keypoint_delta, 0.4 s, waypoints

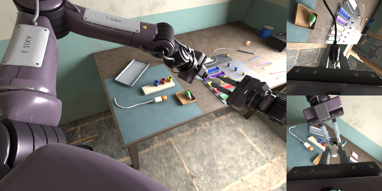R 289 381 379, -56 22 80, 60 -56 57, 25. L 247 390 430, 69 65 30, 46 -72 52, 27. Camera 614, 0 78 63, 100 0 0

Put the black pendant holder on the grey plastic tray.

R489503513506497506498504497 L500500500487520486512480514
